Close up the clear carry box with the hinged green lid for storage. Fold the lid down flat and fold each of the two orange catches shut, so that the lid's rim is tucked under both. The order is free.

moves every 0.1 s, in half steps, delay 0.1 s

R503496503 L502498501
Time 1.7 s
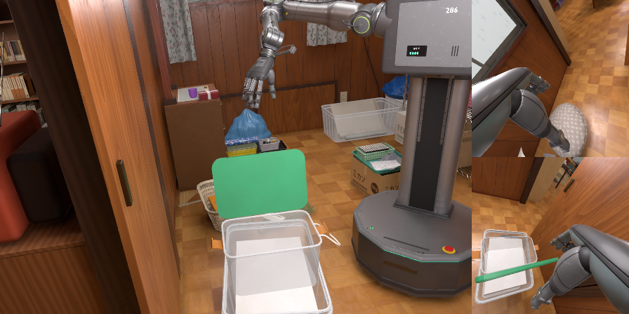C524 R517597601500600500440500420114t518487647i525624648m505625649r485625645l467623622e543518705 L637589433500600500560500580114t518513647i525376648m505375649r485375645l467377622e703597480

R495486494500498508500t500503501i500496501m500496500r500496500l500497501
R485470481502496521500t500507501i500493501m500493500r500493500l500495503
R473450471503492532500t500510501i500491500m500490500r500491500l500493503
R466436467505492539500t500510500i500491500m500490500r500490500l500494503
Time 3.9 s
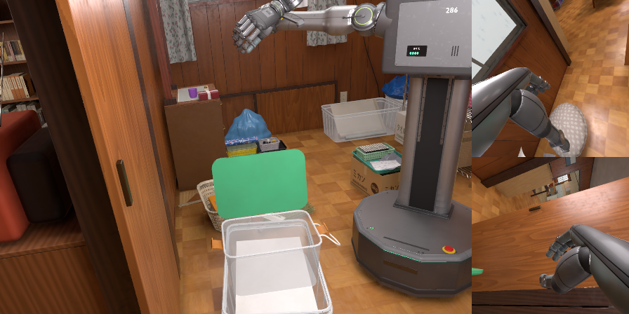C524 R503545591436576512458478412041t518526648i525585649m505586649r485586645l467589630e532528690 L637589433500600500560500580114t518513647i525376648m505375649r485375645l467377622e703597480

hold
hold
hold
R503498503
R503500503 L502502501
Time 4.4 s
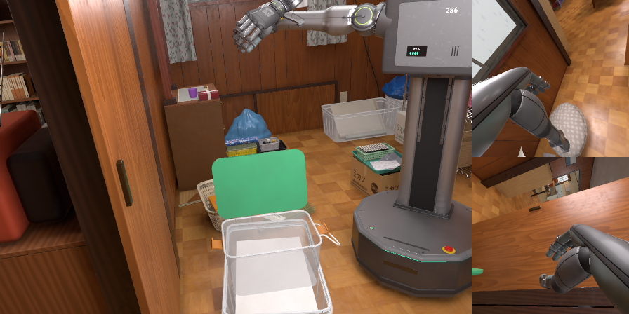C524 R503545591436576512458478412042t518526648i525585649m505586649r485586645l467589630e532528690 L637589433500600500560500580114t518513647i525376648m505375649r485375645l467377622e703597480

R503508503e497522495 L502508501e497510501
R503516503e495532494 L504518501e498518499
R503526503e496542492 L504526499e498528499
R502532501e495550494 L503534499e498536499
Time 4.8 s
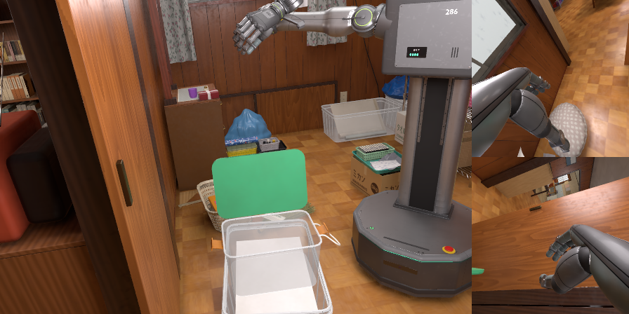C524 R503547592436576512458478412042t518526648i525585649m505586649r485586645l467589630e533530690 L637592433500600500560500580114t518513647i525376648m505375649r485375645l467377622e703600481

R504540501e495556494 L502542501e498544499
R503550503e495564494 L502550501e497552501
R503558503e497570495 L504558501e499558504
R503562503e495574494 L504562501e500560506
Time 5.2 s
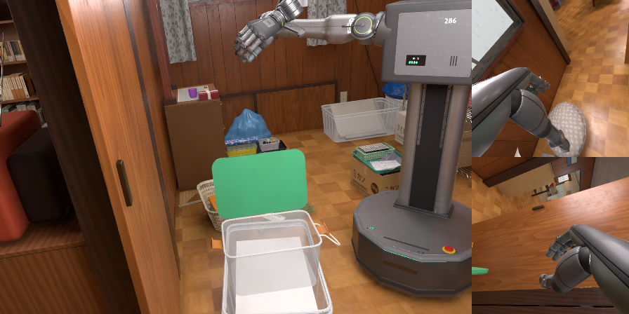C524 R503556592436576512458478412042t518526648i525585649m505586649r485586645l467589630e533539690 L637601433500600500560500580114t518513647i525376648m505375649r485375645l467377622e703608481

R504556501e495572494 L504558501e501558504
R503554503e495568494 L502556501e499556504
R503550503e495566494 L502552501e497552501
R503550503e497566495 L502552501e497552501
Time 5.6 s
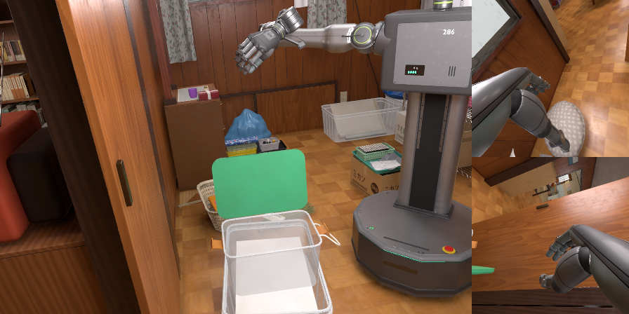C524 R503566592436576512458478412042t518526648i525585649m505586649r485586645l467589630e532549690 L637611433500600500560500580114t518513647i525376648m505375649r485375645l467377622e704618481

R501550503e495566494 L504552501e498552499
R501552503e497566495 L504552501e498554499
R501552503e497568495 L504554499e500554500
R504550501e495566494 L503550499e498552499
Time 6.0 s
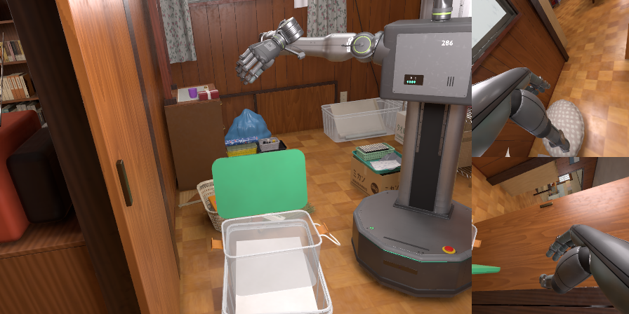C524 R503576592436576512458478412042t518526648i525585649m505586649r485586645l467589630e532558690 L637621433500600500560500580114t518513647i525376648m505375649r485375645l467377622e704628481

R504546501e495564494 L502548501e498550499
R504548501e497564495 L502550501e497552501
R503548503e497564495 L502550501e497552501
R503550503e497564495 L502550501e498552499
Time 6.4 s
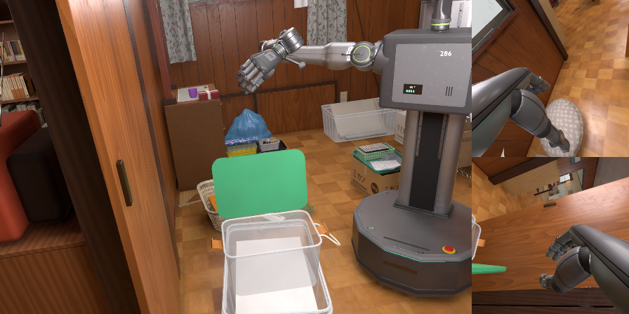C524 R503585592436576512458478412042t518526648i525585649m505586649r485586645l467589630e532567690 L637629433500600500560500580114t518513647i525376648m505375649r485375645l467377622e704637481

R503550503e497566495 L502552501e498554499
R501552503e497568495 L502554501e497556501
R501554503e497568495 L502556501e499556502
R501552503e497566495 L502552501e499554502
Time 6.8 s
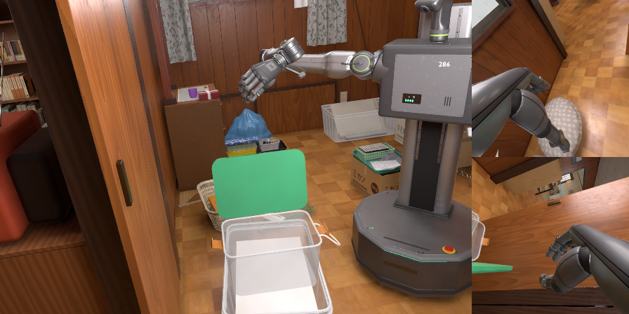C524 R503594592436576512458478412042t518526648i525585649m505586649r485586645l467589630e532577690 L637639433500600500560500580114t518513647i525376648m505375649r485375645l467377622e703646481

R504548501e497562495 L504550501e500552500
R504548501e497564495 L504550501e500552500
R504550501e497564495 L504552501e500552500
R501550503e497562495 L502550501e498550499
